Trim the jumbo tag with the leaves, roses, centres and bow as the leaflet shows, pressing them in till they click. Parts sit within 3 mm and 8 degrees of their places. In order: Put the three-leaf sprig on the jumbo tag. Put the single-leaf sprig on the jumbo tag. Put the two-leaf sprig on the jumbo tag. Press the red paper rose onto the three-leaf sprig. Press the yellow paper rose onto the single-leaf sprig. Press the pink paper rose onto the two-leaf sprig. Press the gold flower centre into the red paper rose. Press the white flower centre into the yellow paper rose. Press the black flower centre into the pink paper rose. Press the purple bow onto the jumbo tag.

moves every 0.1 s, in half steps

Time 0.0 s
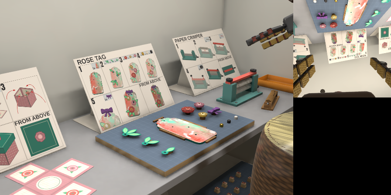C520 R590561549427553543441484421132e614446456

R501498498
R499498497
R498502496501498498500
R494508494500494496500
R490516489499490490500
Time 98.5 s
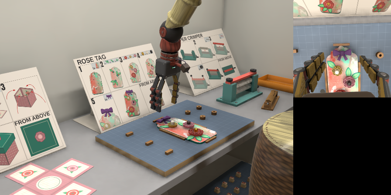C520 R516619565491599510571499570090e565473504

R513456487528500523500
R512454484528500523500
R514454485527500525500
R511458486524500522500
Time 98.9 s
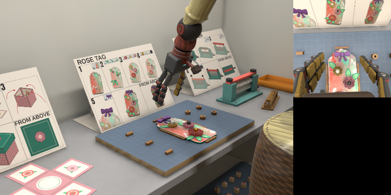C520 R518610562475592530571497570090e575464492

R511464490520500517500
R510470492517500514500
R510472492516500512500
R510474492514500511500
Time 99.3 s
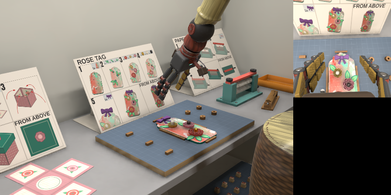C520 R519604560467585541572495569090e583462483

R510474492513500513500
R510476492513498513500
R510476492515498514500
R508474491513498513500
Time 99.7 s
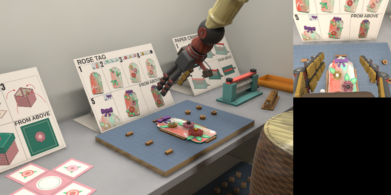C520 R521599559459577550572494569090e592468471

R506480494510498511500
Re563592424
Re558596428
Re558596428
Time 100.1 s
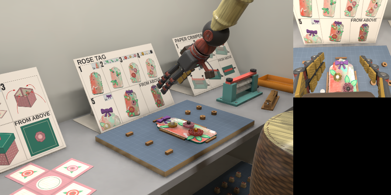C520 R521598558456574552572494569090e594467469

Re558596428
Re558596428
Re558598428
Re558598428
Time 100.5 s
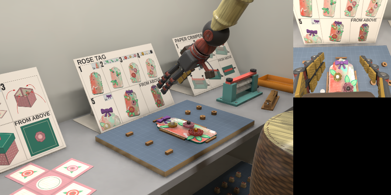C520 R521597558457574552572494569090e594467469

Re558598428
hold
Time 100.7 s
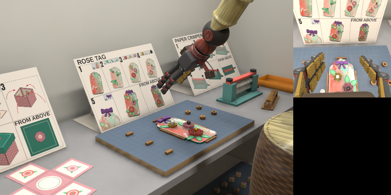C520 R521598558457574552572494569090e594467469

hold
hold
hold
hold
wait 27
done
